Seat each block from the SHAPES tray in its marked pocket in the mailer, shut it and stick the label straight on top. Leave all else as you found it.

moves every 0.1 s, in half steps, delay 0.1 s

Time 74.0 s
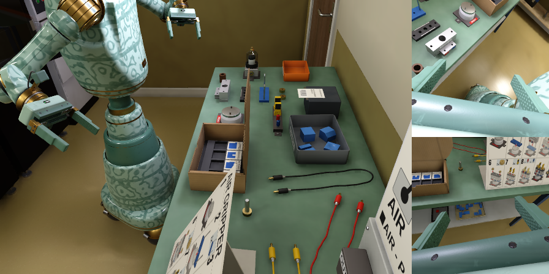C535 R419602401577554465479470407110e336596476 L469605581513565425407482468110e437602682

hold
B502498497
B505491489
B510482479
B516474469
B521465459
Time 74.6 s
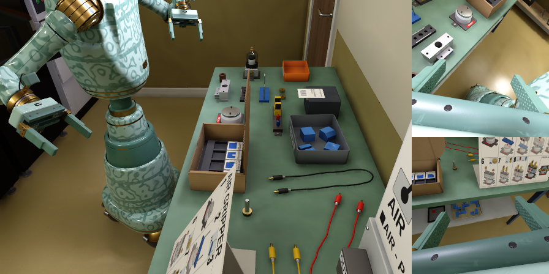C535 R414602394575554462474470408110e335596473 L472605573509565424406482473110e443602676

B524458451
B527451444
B530446437
R499502496 B532442433
B533441431
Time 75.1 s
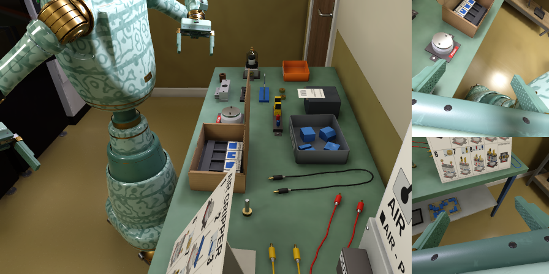C535 R388602365566554447456470415110e328596460 L481605528494565424402481492110e472602638

B533440430
B533440430
B532442433
B530446438
B527452445
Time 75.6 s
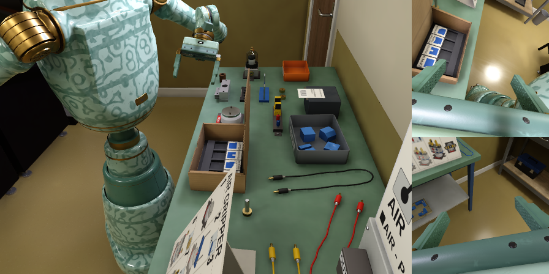C535 R350603337551554433436470429110e314596444 L481605471475565428403481517110e499602581

B524458451
B519467461
B515475470
B510484481
B505492491
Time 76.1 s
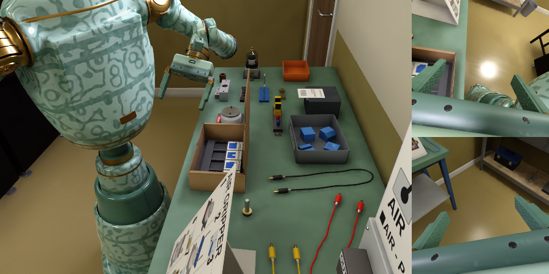C535 R323603326540554426426471439110e304596436 L473605438464565433407481531110e509602540

hold
hold
hold
hold
R535510485504488493500 L522472497493500504500
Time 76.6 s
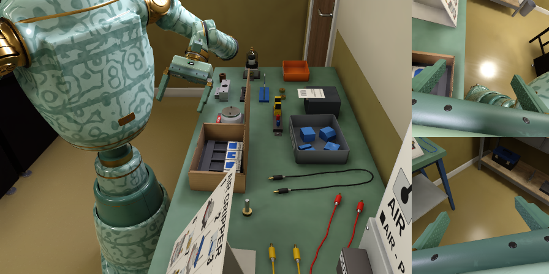C535 R322602325539554425426470440110e303596435 L472605437464565433407481532110e509602536

R575520471505476484495 L547442498486498509500
R596524460506470479500 L566422496481496512500
R604526458507466477494 L574414496478496515496
R607522461507464477500 L577410499476494516500
R609516466507464477494 L580414502476490516500
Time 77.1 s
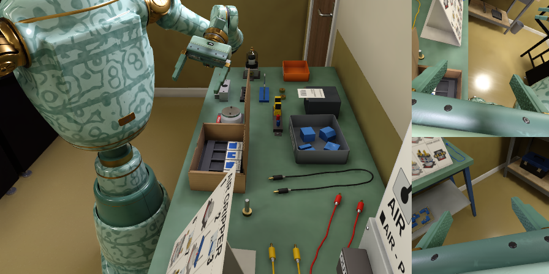C535 R343608317564549441439485422100e304598422 L487588437460551424408477533106e511598540

R613506474506462479500 L591424503480484517500e499500502
R613498480505460482493 L597440502487480519495
R615486487503456482500e534498414 L606466497496476520500
R615478498502454485494 L611494493505472517497
R611470508498454488500 L608522492515468516500
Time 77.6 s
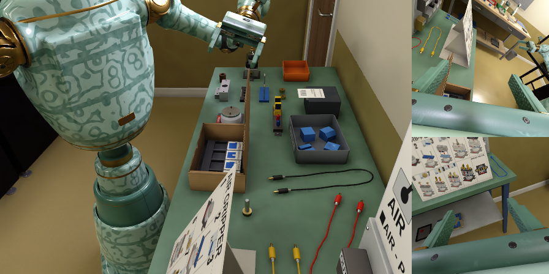C535 R373608311588538472471498404081e311599399 L512573437467536412408466520098e512597540

R612464516497454490492 L605546495523464514500
R606458526496454495500 L599566497529464512500
R601454536495452497492 L594578500533464511496
R596452548492452500500 L588588508536466508500
R590452554490452503492 L582594516539466505500e510490491
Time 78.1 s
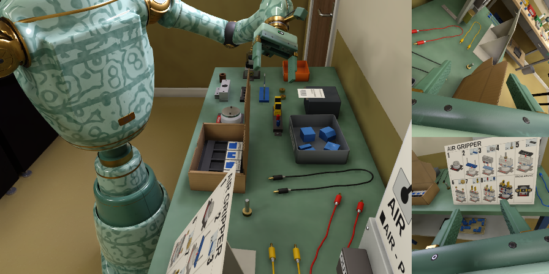C535 R402598317594533511513496401065e320591379 L539588436489554416413455482094e515592540

R585452564488452508500 L578598522540464502500
R580454570485452513490 L575600527542464500500
R573460574483454518500e552462451 L572594536543466497500
R568464577480458523488e563476453 L570588545543466497496
R569466581478460530500e578478453 L569586554546464494500
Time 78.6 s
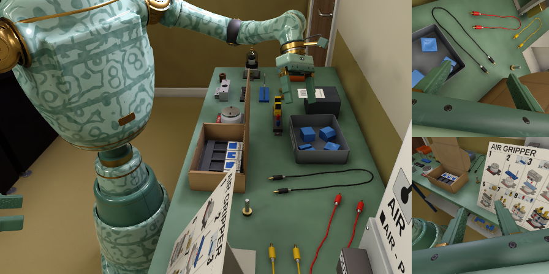C535 R423587335577547544554489417035e330579363 L559613443511580441425468442094e518589536

R564470579476464539465e591478455 L566580559545466490500
R555470571476474545500 L562572558543468489500
R543472558481488546500 L552562553539472490500e513484475
R525480534486496529500 L531538534525484494500e511484482
R508490512495498510500 L510512514510494497497
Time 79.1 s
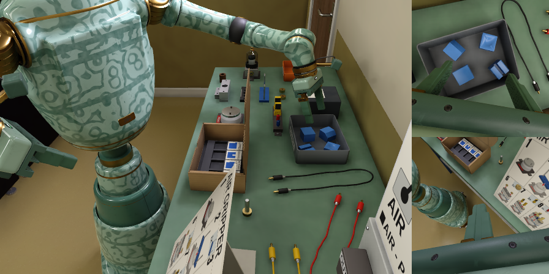C535 R437580353542578546574499433000e353571352 L575633458528594479444498417090e520585530

L499498502501498498497
L496498501
hold
hold
hold
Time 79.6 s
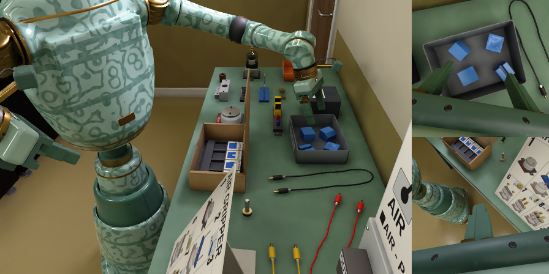C535 R437579353541579546575500433000e356570351 L575633458529594481445500416087e521585530

hold
hold
hold
L499500498
hold
hold
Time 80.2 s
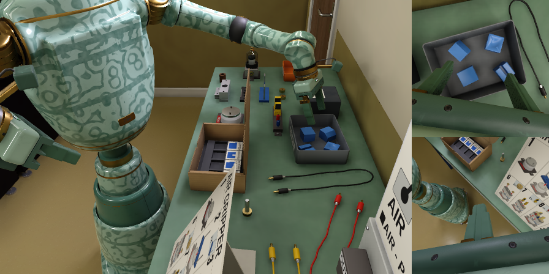C535 R437579353541579546575500433000e356570352 L575633458529594481445500416087e521585530

hold
L512512479500502500467e506496473
L528526456499504498500e508496445
L537534438499504498500e508496424
L540540433497504497500e501502416
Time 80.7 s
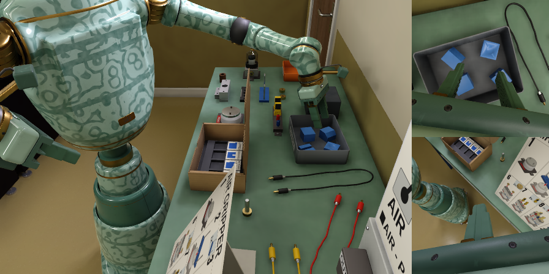C535 R437579353541579546575500433000e356570352 L579637452529594480444500417054e522584524

R498498501 L532546448
L519550467499502496500
L508550485
L503544495
L500540500
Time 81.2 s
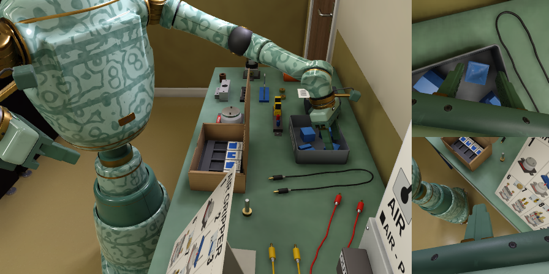C535 R437579353541579546575500433000e356570351 L585650442530593479442500418054e520587506

L500534500
L500518500
hold
hold
L499500502500500500475
hold
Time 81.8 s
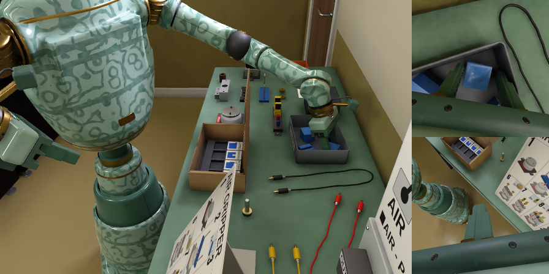C535 R437579353541579546575500433000e356570351 L585655442530593479442500419054e519589504

hold
hold
L500492500
L500462500
L499428502
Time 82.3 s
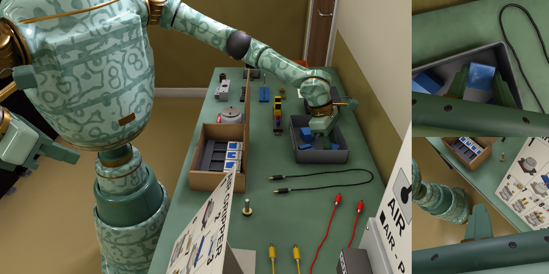C535 R437579353541579546575500433000e356570351 L585654442530593479442500419037e519589504

L495404506500502500500
L490398514500504500500
L472416538501510502500
L451442565501516502500
L440462583499520502500
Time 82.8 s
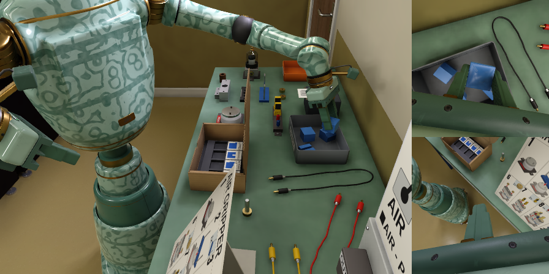C535 R437579353541579546575500433000e356570352 L581632447530593478438501421037e524581516

L435472589499522502500
L433474588501524502500
L432476586501524502500
L433476588501522502500
L431478590501522502500
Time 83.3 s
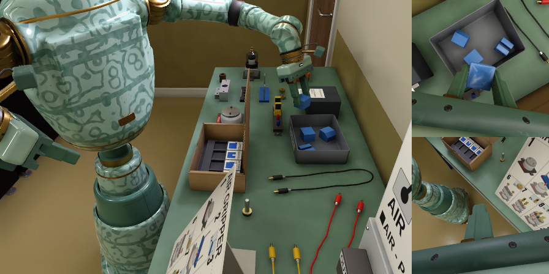C535 R437579353541579546575500433000e356570352 L564625470525593472424500435037e519574547

L430478584501524502500
L422478580501524502500
L415480570501524502500
L405482559501526502500
L396488536501526502500
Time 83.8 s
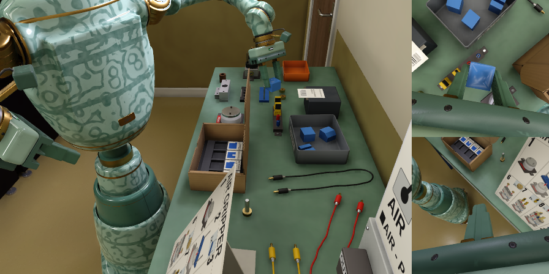C535 R437579353541579546575500433000e356570352 L544619490518593468412501453037e507555571

L392496510501524502500
L398506475501526502500
L410512444499526502500
L426518422499526502500
R500500500 L439520410500524500500
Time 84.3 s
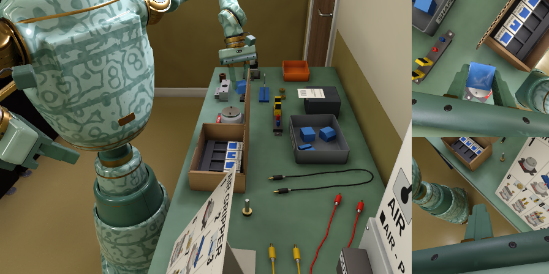C535 R437579353541579546575500433000e356570351 L518620485510593465403500474037e502549575

L450520405500522500500
L454520399498522501500
L459522400498522501500
L459522400499522498500
L459522400499522498500
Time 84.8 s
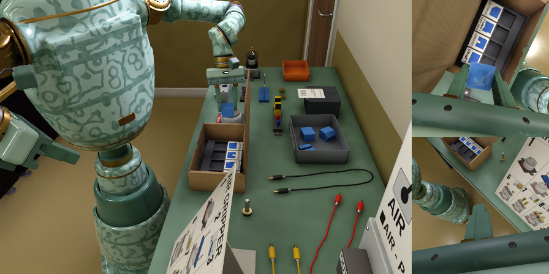C535 R437579353541579546575500433000e356570351 L505626459501593463400499495037e516577553

L459524402500522500500
L462530409500520500500
L467540420498518499500
L478554450498512499500
L489564478
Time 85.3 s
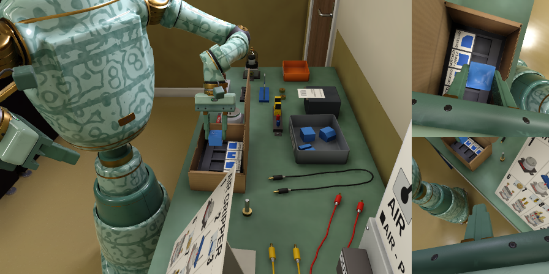C535 R437579353541579546575500433000e356570351 L496635435495593464401500514037e519591525

L496568495
L500560500498500501500
L501536502
hold
hold
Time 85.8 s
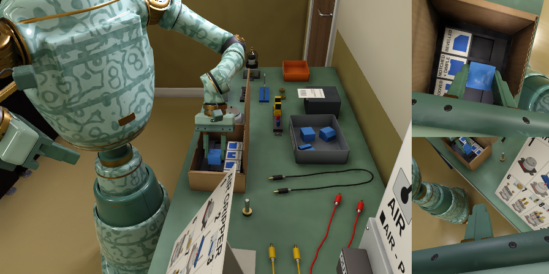C535 R437579353541579546575500433000e356570352 L495649433495593463401500515037e515598523

L501500502
hold
L502504501
L502508501
L502510501
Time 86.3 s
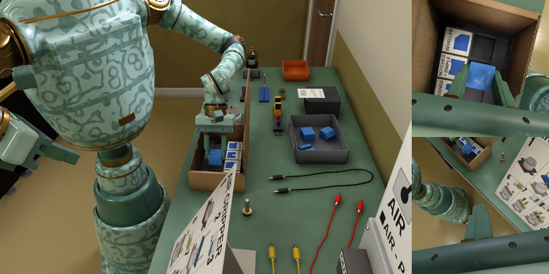C535 R437579353541579546575500433000e356570352 L496650433495593463401500515037e514598524

L502510501
L502508501
L500508500
L500508500
L500508500
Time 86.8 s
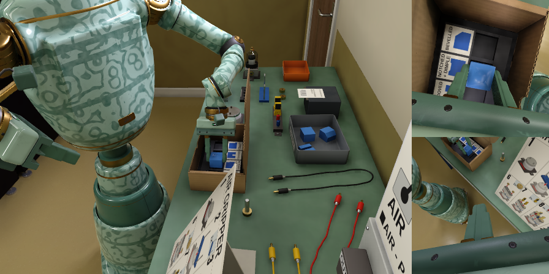C535 R437579353541579546575500433000e356570352 L496653433495593463401500515037e514599524

L500508500
L498510501
L499510502
hold
hold
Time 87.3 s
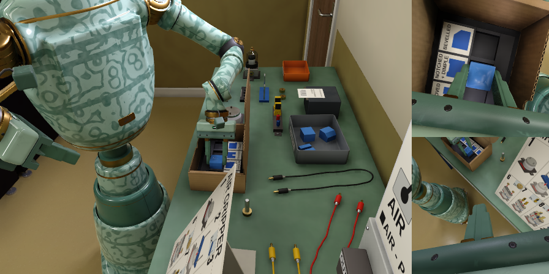C535 R437579353541579546575500433000e356570352 L496655434495593463401500515037e513601524

hold
L500502500500498500517
hold
L500500500500500500500
hold
L500484500
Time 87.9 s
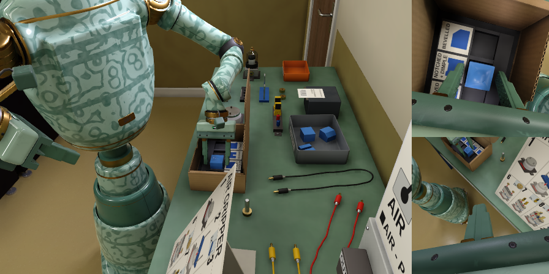C535 R437579353541579546575500433000e356570352 L496655434495593463401500514054e513601524

L500448500
L502416506
L502400514
L507412536
L515444571502496501500
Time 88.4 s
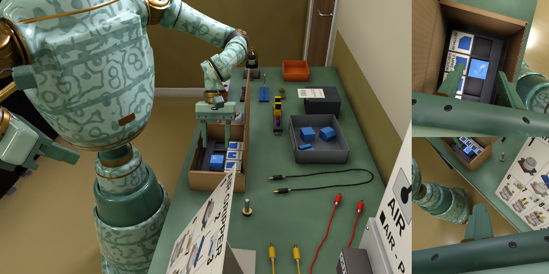C535 R437579353541579546575500433000e356570352 L497638436495593463401500514054e517594525

L522474600502494501500
L524492612502494501500
L524498612502494499497
L524500612502494499497
L526500613502496501500
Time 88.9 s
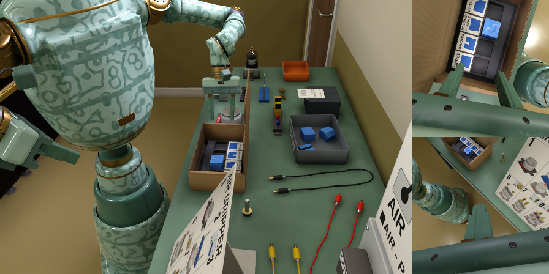C535 R437579353541579546575500433000e356570352 L502632462497593464400500509051e516581550

L528498613502496501500
L542498602501494502500
L564500585501492502500
L585500553502490499500
L600502513502492499500
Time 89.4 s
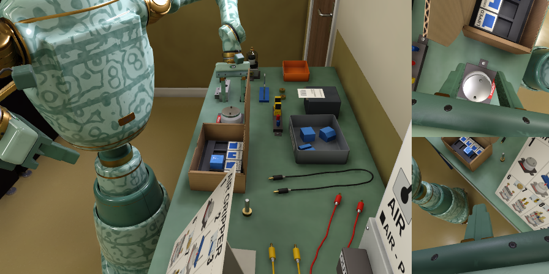C535 R437579353541579546575500433000e356570352 L515632488499594465400500503051e505554572

L607502480502494499497
L606502457502494499500
L601500448502494499500
L600500444502494499500e540568431
L599500442501494498500
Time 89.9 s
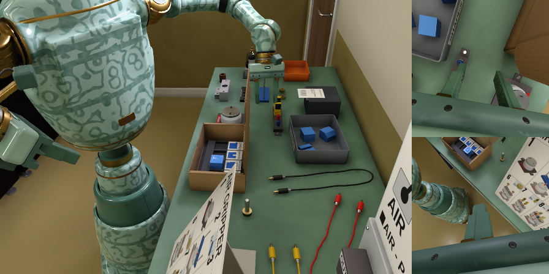C535 R437579353541579546575500433000e356570351 L543632481500594466400499497048e511566565

L599500442503494497500
L596506445504494499500
L594510446501494498500
L574522456501494498500
L542542474
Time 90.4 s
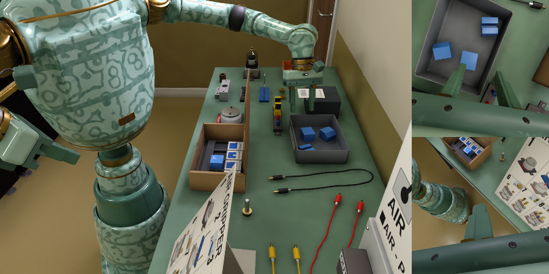C535 R437579353541579546575500433000e356570352 L568634467501594467400499492048e520577542

L515544489
L503526497
hold
hold
hold
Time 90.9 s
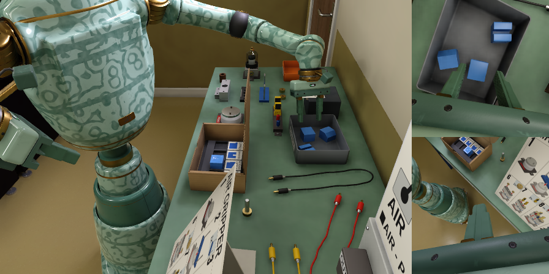C535 R437579353541579546575500433000e356570352 L572641465502595468400500491048e521581534

L501522502
L501544502
L500550500
L500546500
L500540500
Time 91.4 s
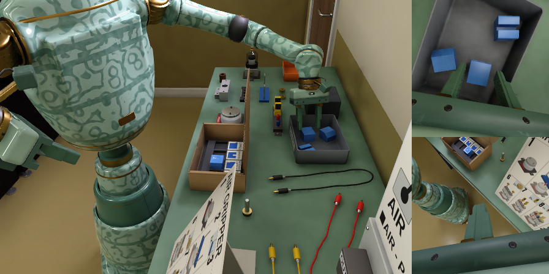C535 R437579353541579546575500433000e356570352 L572650465502595468400500491048e520584533

L498534501
L500520500
L501506502
hold
L498498501500500500481
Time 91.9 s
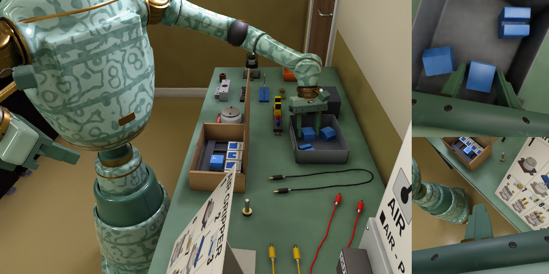C535 R437579353541579546575500433000e356570352 L572656465503595468400500491048e519587531

hold
hold
hold
L500492500
L501462502500500500490
L499428502
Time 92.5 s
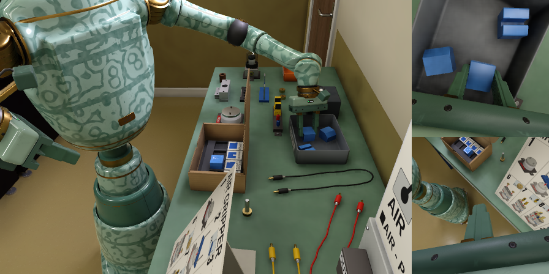C535 R437579353541579546575500433000e356570352 L572654465502595468400500491037e520587531

L495406504
L485402511
L455426531500504500500
L427458550498506501500
L409482559499508502500
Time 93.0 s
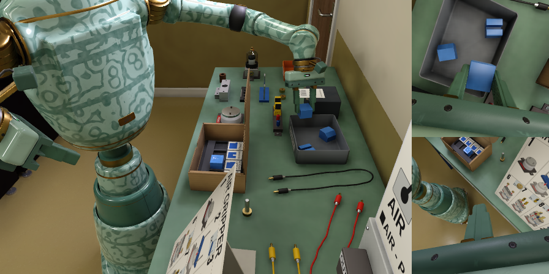C535 R437579353541579546575500433000e356570352 L566633469504595468400501492037e521577541

L404492563499508502500
L401498560501508502500
L398498555501508502500
L395496547501510504500
L390498538499510504500
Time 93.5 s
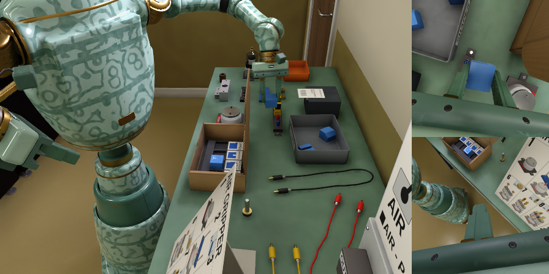C535 R437579353541579546575500433000e356570352 L541632484501595467400501499037e511566564

L389500520499508502500
L389500501501508502500
L397500471501508502500
L408500445501508502500
L430500421500510500500
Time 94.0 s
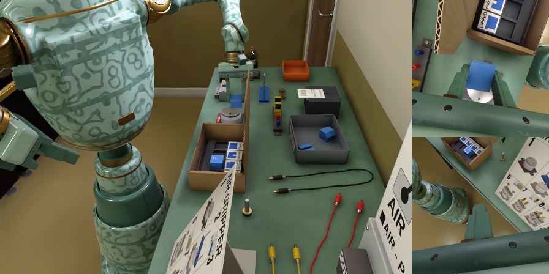C535 R437579353541579546575500433000e356570352 L513632483498595468400500507037e507558571

L448502405498510501500
L457510402498508501500
L465522413500506500500
L478542442
L489562470
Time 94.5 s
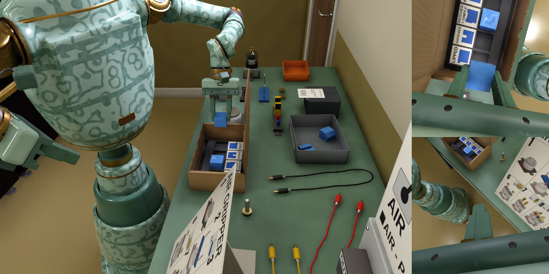C535 R437579353541579546575500433000e356570352 L500635460495595468401500514037e515582551

L495566491
L498560501
L501536502
hold
L499500502
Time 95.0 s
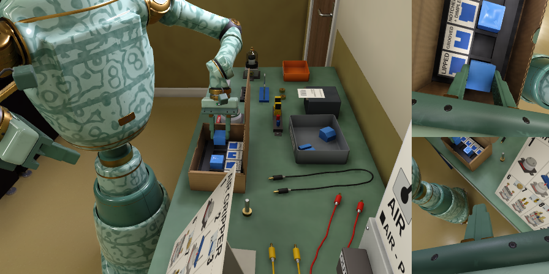C535 R437579353541579546575500433000e356570352 L500649458495595468401500514037e513591546

hold
hold
hold
L500502500
L502506499
L502510499
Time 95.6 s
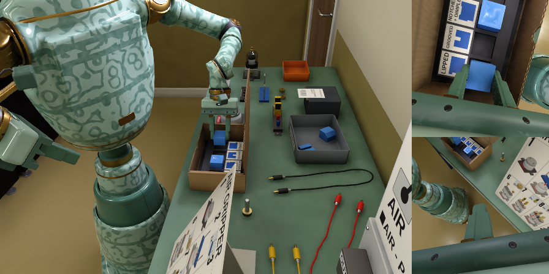C535 R437579353541579546575500433000e356570352 L500650458495595468401500514037e513591546

L502510499
L502510499
L500510500
L500508500
L501508502
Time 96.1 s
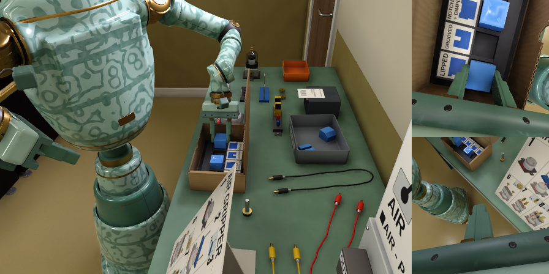C535 R437579353541579546575500433000e356570352 L500653458495595468401500514037e512592546

L501508502
L500510500
L500510500
L500506500
L498502501
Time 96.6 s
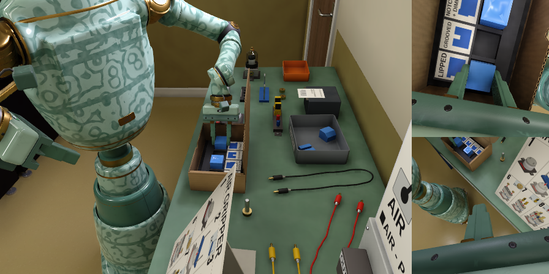C535 R437579353541579546575500433000e356570352 L500655458495595468401500514037e512593546

L500500500
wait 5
L499500498500500500517
hold
hold
L498498501
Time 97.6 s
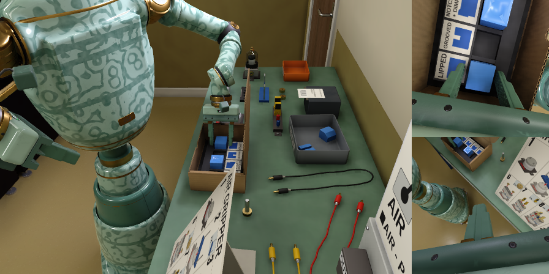C535 R437579353541579546575500433000e356570352 L500655457495595468401500514054e512593546

L498486501
L499454502
L501422504
L505404509
L510404524500498500495
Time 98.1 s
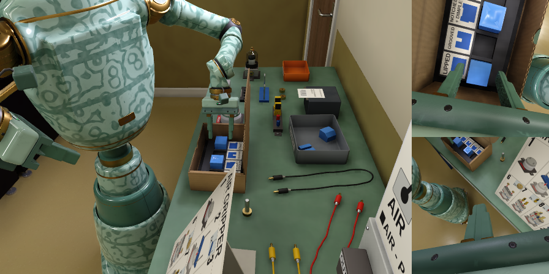C535 R437579353541579546575500433000e356570352 L500646458496595468401500514054e513589546

L522420552500492500500
L534438577500488500495
L540454590500486500500
L547462592501484502493
L559468584499482502500
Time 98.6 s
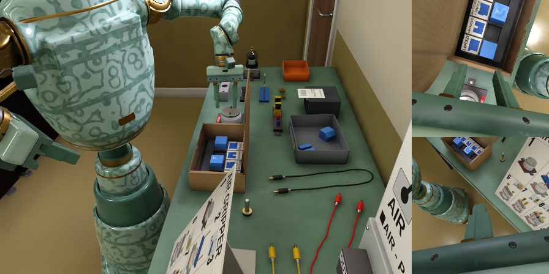C535 R437579353541579546575500434000e356570352 L507627472499594467400501506044e512570562

L576472569498482501493
L593484545500480500500
L606496518500480500494
L608508490500482500500
L604516472499484498495
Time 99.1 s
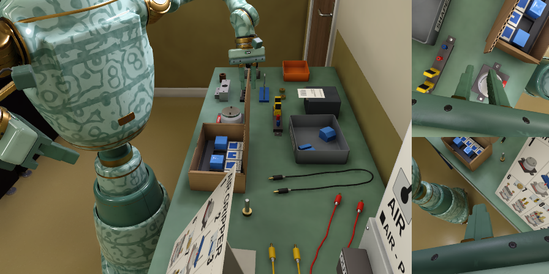C535 R437579353541579546575500433000e356570352 L528621487504594466401500489024e505552572

L603518462499484498500
L602520458499484498495
L601520454499484498500
L601520454501484498495
L601520454501484498500
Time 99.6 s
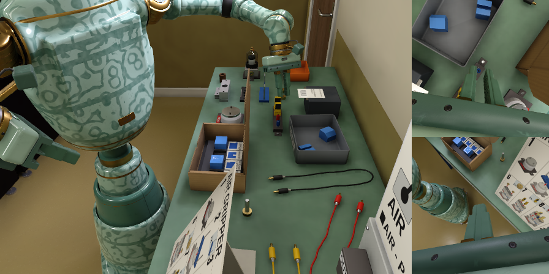C535 R437579353541579546575500433000e356570352 L556626478508594466403499474014e514571559

L602520456499484498500
L602520456499484498500
L594526459501486496492
L577538464501488496500
L556550472501490498500
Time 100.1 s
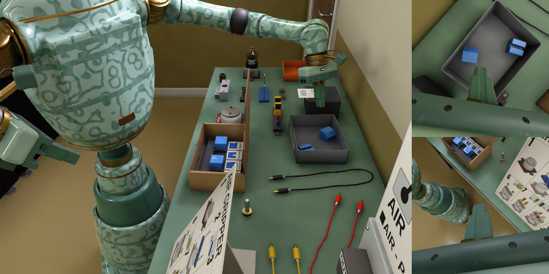C535 R437579353541579546575500433000e356570352 L583632468513594467408499461000e522580534

L531556484
L510558493
L501556498
L498548499
L498524499
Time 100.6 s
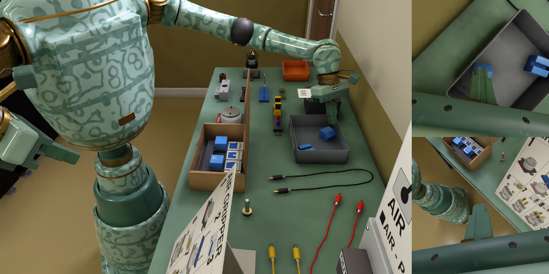C535 R437579353541579546575500433000e356570352 L591646464515594468410500457000e522584519

hold
hold
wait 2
L500500500
L501500502
L501498502
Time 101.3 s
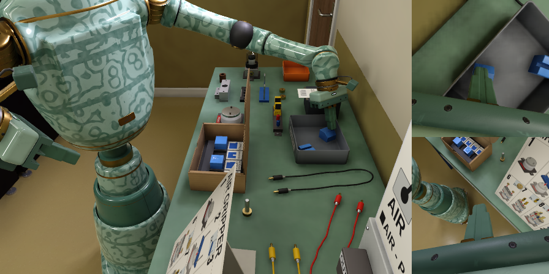C535 R437579353541579546575500433000e356570352 L591649464515594468410500457000e522586518

hold
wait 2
L498502501
L496506501
L496510501
L496510501
